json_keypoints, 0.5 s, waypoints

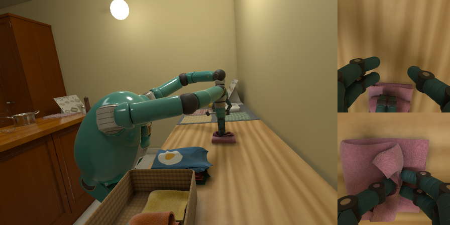R 545 129 818, -1 -5 -100, 2 100 -5, 6, tips 0 -7 145, 12 17 145, -12 14 146. L 557 278 900, -1 0 -100, 100 -1 -1, 36, tips 0 27 145, 12 -26 147, -12 -26 147. Base. Camera 512 -887 1156, -24 95 -18, 97 22 -12
{"right": {"points": [545.1, 135.1, 937.5, 544.2, 116.5, 818.3, 544.8, 142.0, 817.0], "thumb": [0.0, -7.3, 144.5], "index": [11.5, 16.8, 145.4], "middle": [-11.5, 13.8, 145.6]}, "left": {"points": [557.8, 278.0, 1020.2, 584.8, 277.2, 900.0, 528.5, 277.8, 900.5], "thumb": [0.0, 27.2, 145.4], "index": [11.5, -26.0, 146.7], "middle": [-11.5, -26.4, 146.6]}, "base": [0.0, 0.0, 0.000]}

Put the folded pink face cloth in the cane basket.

{"right": {"points": [545.0, 148.6, 937.5, 543.8, 111.8, 819.2, 545.1, 173.4, 816.1], "thumb": [0.0, -30.0, 145.4], "index": [11.5, 28.8, 146.4], "middle": [-11.5, 28.8, 146.6]}, "left": {"points": [557.8, 278.1, 1020.2, 585.0, 277.3, 899.9, 528.4, 277.9, 900.5], "thumb": [0.0, 27.1, 145.5], "index": [11.5, -26.1, 146.7], "middle": [-11.5, -26.5, 146.7]}, "base": [0.0, 0.1, 0.000]}
